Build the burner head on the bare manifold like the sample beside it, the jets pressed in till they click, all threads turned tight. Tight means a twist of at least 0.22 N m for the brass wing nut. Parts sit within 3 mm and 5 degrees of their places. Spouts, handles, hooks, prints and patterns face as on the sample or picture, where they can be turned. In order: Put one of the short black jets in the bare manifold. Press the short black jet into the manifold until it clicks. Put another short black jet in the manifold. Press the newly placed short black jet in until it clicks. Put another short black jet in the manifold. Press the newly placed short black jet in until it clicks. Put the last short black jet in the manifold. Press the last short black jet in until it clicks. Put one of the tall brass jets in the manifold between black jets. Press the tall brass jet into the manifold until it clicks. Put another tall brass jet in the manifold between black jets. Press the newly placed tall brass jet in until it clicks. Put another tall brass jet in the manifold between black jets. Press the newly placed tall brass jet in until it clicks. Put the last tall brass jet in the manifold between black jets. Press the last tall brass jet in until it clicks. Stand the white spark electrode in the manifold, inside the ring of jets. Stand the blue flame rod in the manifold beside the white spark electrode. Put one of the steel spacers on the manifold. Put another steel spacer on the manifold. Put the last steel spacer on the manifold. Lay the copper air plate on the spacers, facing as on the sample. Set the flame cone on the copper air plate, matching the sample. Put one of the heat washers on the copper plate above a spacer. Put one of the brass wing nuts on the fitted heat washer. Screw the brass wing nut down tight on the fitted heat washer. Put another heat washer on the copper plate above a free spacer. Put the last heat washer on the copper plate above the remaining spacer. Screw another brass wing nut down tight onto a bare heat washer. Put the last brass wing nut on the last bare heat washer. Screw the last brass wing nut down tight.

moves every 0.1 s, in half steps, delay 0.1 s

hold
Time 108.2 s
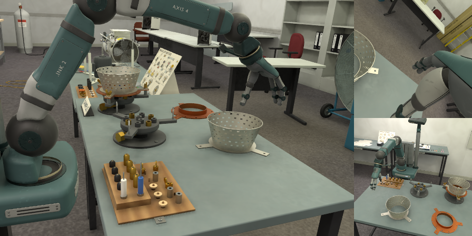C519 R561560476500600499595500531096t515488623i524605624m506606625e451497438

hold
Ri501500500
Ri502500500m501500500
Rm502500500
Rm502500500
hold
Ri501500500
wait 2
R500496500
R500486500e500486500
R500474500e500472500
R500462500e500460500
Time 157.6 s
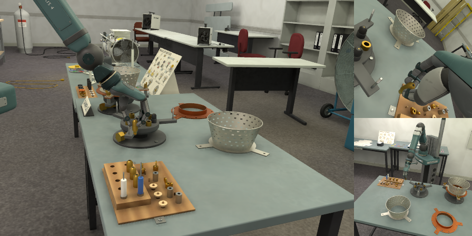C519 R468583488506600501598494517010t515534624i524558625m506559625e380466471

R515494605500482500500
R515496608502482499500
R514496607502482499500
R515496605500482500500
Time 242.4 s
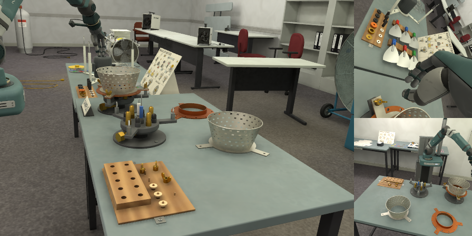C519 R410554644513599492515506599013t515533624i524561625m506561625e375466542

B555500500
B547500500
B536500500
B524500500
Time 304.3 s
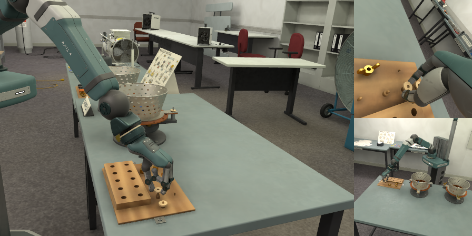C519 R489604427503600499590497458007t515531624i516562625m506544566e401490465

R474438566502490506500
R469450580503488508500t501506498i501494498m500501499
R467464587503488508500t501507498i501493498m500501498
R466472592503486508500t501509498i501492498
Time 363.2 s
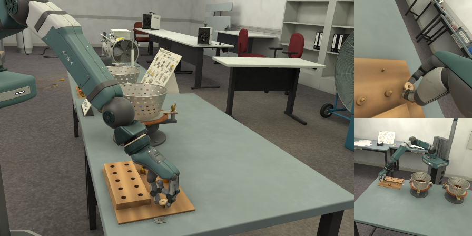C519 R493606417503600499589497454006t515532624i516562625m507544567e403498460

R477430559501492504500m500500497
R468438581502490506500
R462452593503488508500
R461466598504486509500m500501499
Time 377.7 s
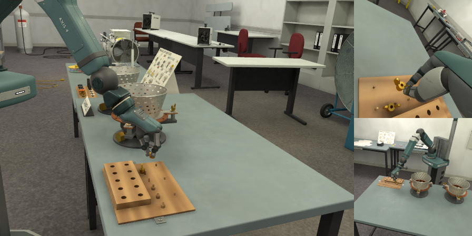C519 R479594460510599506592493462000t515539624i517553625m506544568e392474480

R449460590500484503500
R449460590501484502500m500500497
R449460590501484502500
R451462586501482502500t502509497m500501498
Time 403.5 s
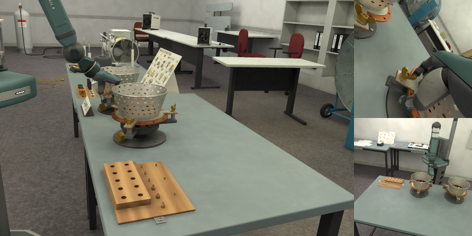C519 R437586540519598492583489555027t515519624i515578626m506544574e369458510

R452500513500492500500i500497500
R470500540500486500500i501495500
R497502550500488500500i502494500
R528502549500492500500i502496499
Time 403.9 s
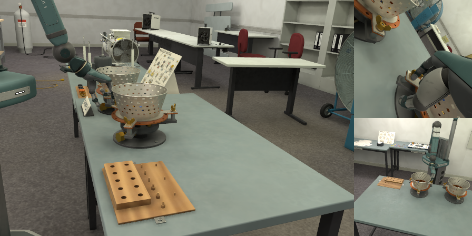C519 R431586546520598494579488560025t515519624i515573626m506543574e367458512

R548502524498500501500
R552500494500506500500
R535500467500512500500i499504501
R510500450500512500500i499505501
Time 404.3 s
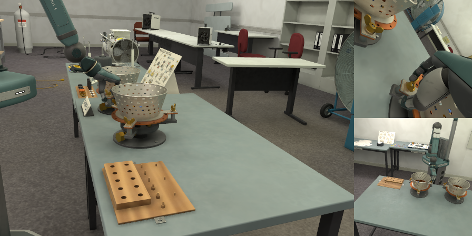C519 R440586546519598493581489558024t515519624i516572625m506544574e371460512

R478500454500508500500i499503501
R453500467i499501500
R448500496500496500500i499498500
R457500526500488500500i500496499
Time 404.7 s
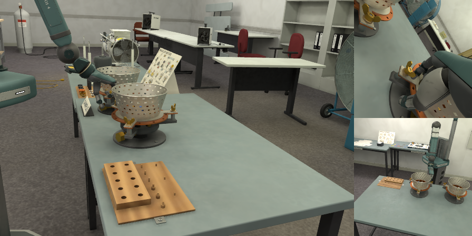C519 R433586540519598493582488556028t515519624i514579626m506544574e367458510

R483502545500486500500i501494500
R512502553500488500500i502494500
R536502536498496501500
R546502506498504501500i501501500
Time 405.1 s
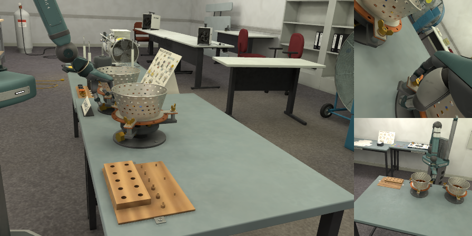C519 R434587548519598494578489562024t515519624i515571625m506543574e369459513

R536500491500506500500
Ri500504500
Ri499504500
Ri499504500
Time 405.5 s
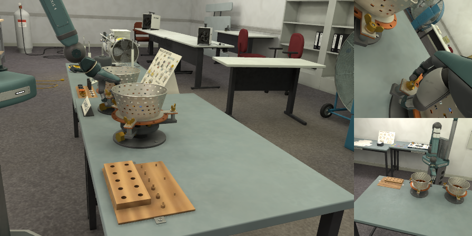C519 R438587548519598493579489560024t515519624i516573625m506544574e371460513

hold
R506498491500502500500i499503500
R510498483500506500500i498503500
R508496477500506500500
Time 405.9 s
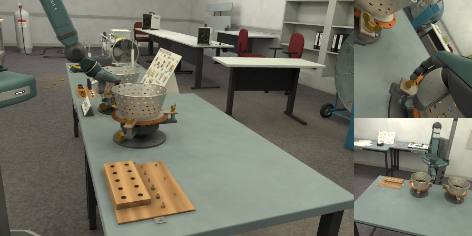C519 R439586546519598493580489558026t515519624i516576625m506544574e371460512

R501496472500506500500
R491498474500506500500i499499500
R483500477i500497500
R478502484
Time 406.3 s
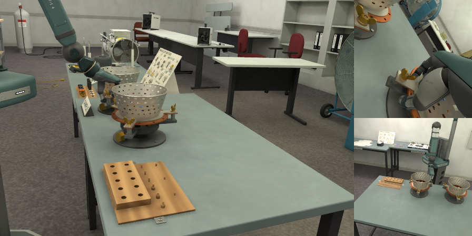C519 R438586541519598492582489556028t515519624i514579625m506544574e370459510

R474502489500500500500i500495500
R473500497500498500500i501493500
R474500505500496500500i501490500
R475500506i502488500
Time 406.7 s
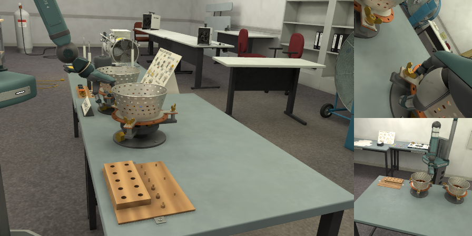C519 R434586540519598493582488556029t515519624i513583626m506544574e368458510

R476500508498496501500i503486499
R477502509i504483499
R480502510498496501500i504481498
Ri505479498
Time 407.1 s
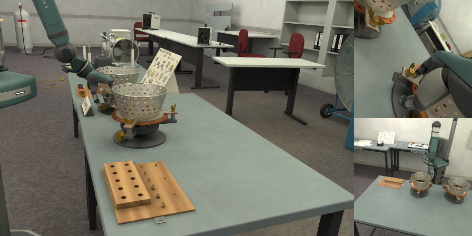C519 R433586540519598493582488556030t515519624i512584626m506544574e367457510

Ri505478498
Ri505477497
Ri505476497
Ri506475496
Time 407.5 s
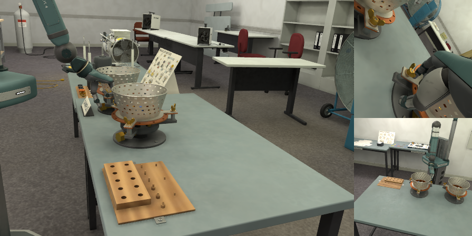C519 R433586541519598493582488556029t515519624i513582625m506544574e367457510

Ri506474496
R479502508i506474496
Ri506474495
R478502511497494500500i506473495
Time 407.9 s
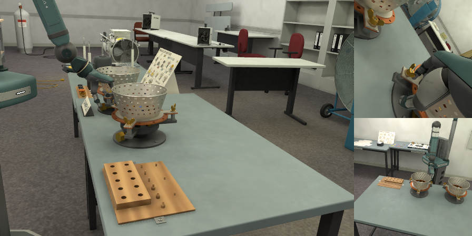C519 R433586541519598493582488556028t515519624i513579625m506544574e367457510

R477502512i506473495
R475502513i506473495
R474502512497494500500i506473494
R474502512i506473494
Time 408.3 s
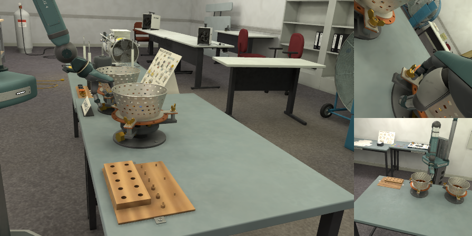C519 R433586541519598494582488556027t515519624i514577625m506544574e367457510

Ri506473494
Ri506474494
R483502515497494500500i503491498
Ri497516505
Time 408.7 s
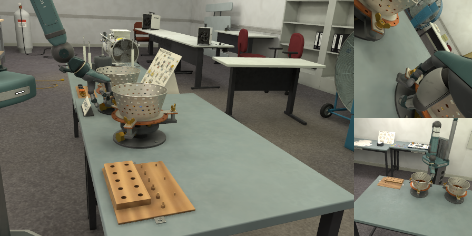C519 R430586542519598493580489558014t515519624i520551620m506544574e366457510

Ri497522505
R498498501i496517503
R500498500500500500500i498508501
R503500500
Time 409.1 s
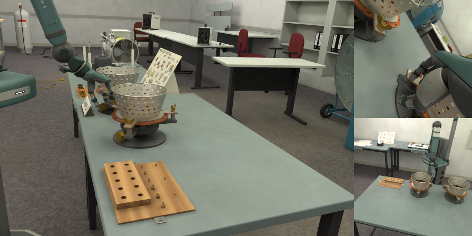C519 R430586542519598493580489559024t515519624i516573625m506544574e366457510

R509500508i499502500
R519498516500498500500i499503500
R533496525
R537490530500498500500i499504500
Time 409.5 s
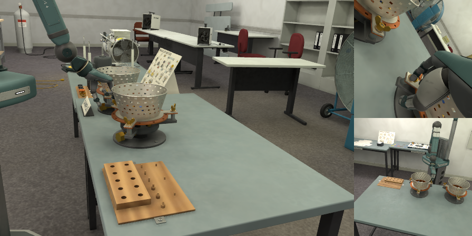C519 R434586545519598493579489560022t515519624i516567624m506544574e368458511

R523470528502496499500i498510501
R506448525i498516503
R488426521502500503500i500505501
R483414517506504508500i501499500
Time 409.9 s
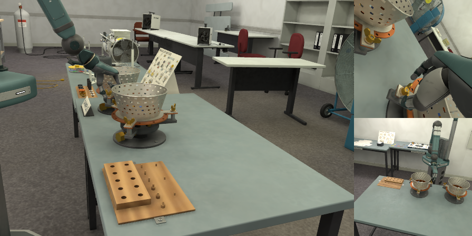C519 R436575551518598495578489561027t515519624i515578626m506544574e360455509

R487422517511512514500i501497500
R495440516513520518500
R499456513512518516500
R499470508508514511500
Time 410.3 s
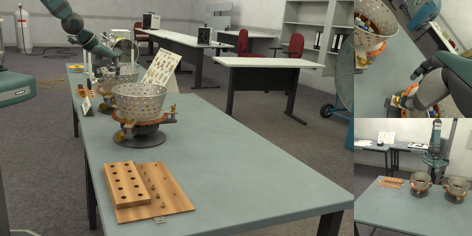C519 R433562554508600501586493551026t515519624i516575626m506544574e350452504

R498484504
hold
hold
R502516496496494495500
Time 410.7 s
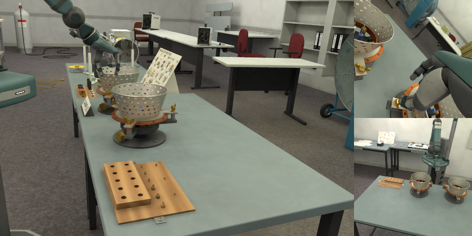C519 R433560555505600503587494548026t515519624i516575626m506544574e349451503

R504532495493488490500
R504548492489482486500
R506562488487478482500
R509576486489484486500
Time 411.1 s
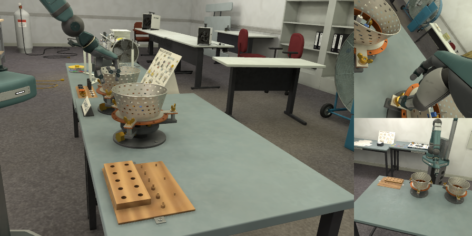C519 R434569553515599497580490559026t515519624i516575626m506544574e355453507

R513586483493494490500
R512576486
R509556488499502498500
R509528486500504500500
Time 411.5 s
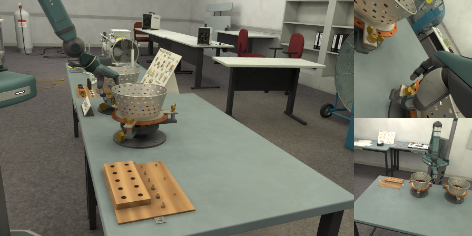C519 R437585550519598494578489561026t515519624i516575626m506544574e369459513

R513508483500506500500
R511500484
R509498486500504500500
R513500483500504500500i498500499
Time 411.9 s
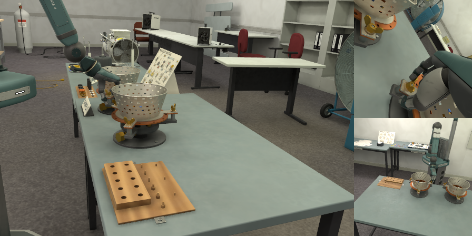C519 R438586548519598493580489559026t515519624i518575626m506544574e370460513

R511500482500504500500
R511500482
hold
Ri495499500
hold
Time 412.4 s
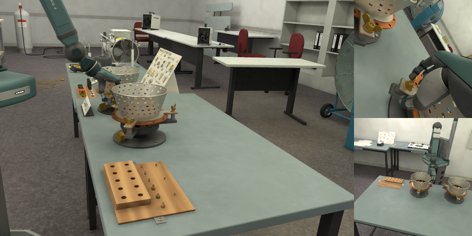C519 R439586547519598493580489559026t515519624i519575625m506544574e371460513

Ri494499500
hold
Ri493499500
hold
R511500484i493499499
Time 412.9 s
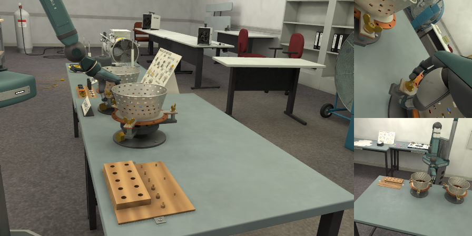C519 R439586548519598493580489559025t515519624i518575626m506544574e371460513

R506498491i493499499
R500492497502500499500i492499499
R492470503502498499500
R484444509501498502500
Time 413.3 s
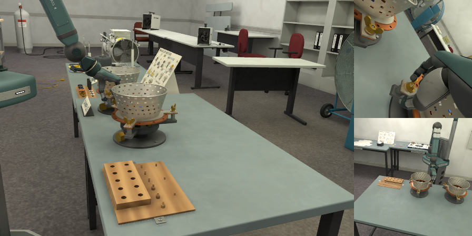C519 R438585549519598493579489560025t515519624i514574626m506544574e368458512

R478424511502500503500
R478416514505504506500i500500499
R482422509509512513500i501500500
R484436502515520517500
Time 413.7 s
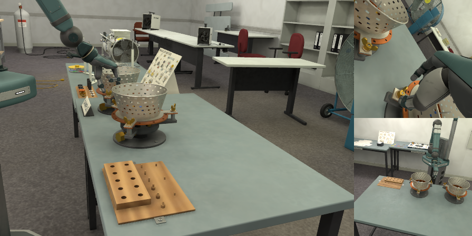C519 R434569551516599496580490559025t515519624i514574625m506543574e353452505

R490452500513520515500i501500500
R493466500509516513500
R496484498
R499494498501504502500
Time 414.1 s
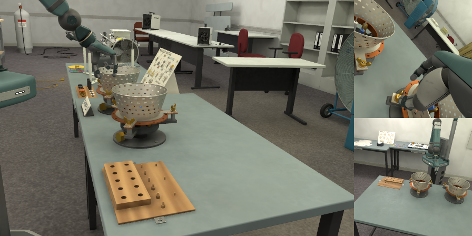C519 R431560552506600503588494547025t515519624i515574625m506544574e346451502

hold
R500500500500500500500
hold
hold
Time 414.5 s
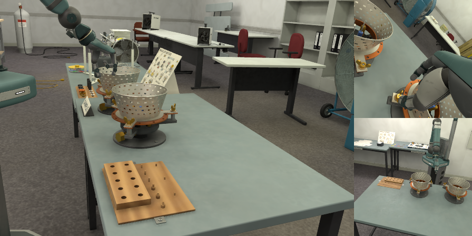C519 R431560552505600503588494547025t515519624i515574625m506544574e346451502

hold
hold
hold
hold
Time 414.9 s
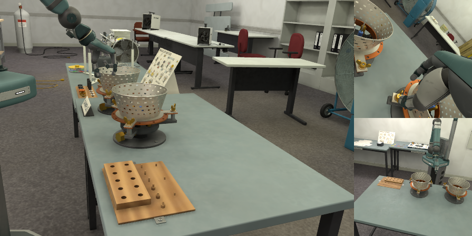C519 R431560552505600503588494547025t515519624i515574625m506544574e346451502

hold
hold
hold
hold
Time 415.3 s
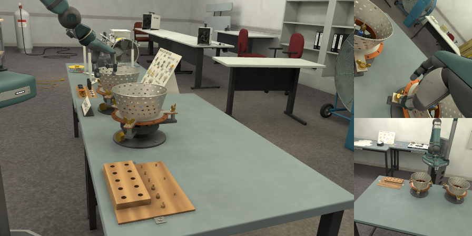C519 R431560552505600503588494547025t515519624i515574625m506544574e346451502

done
